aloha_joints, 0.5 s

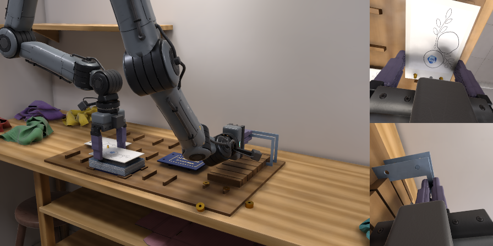R joints 10 14 -50 51 24 32 -58, 533 -100 97, 89 46 -5, 4 2 100, 8. L joints -18 25 -50 108 -7 -78 -1, 152 76 60, -1 -1 -100, -89 -46 1, 91. Torso joints 699. Base. Camera -214 -990 452, 49 83 -27, 86 -51 0
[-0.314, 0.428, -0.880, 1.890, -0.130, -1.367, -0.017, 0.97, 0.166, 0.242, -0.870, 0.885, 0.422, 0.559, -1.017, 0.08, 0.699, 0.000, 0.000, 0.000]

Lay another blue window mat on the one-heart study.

[-0.285, 0.442, -0.927, 1.866, -0.102, -1.342, 0.000, 1.00, 0.069, 0.445, -0.914, 1.306, 0.373, 0.245, -1.034, 0.00, 0.699, 0.000, 0.000, 0.000]
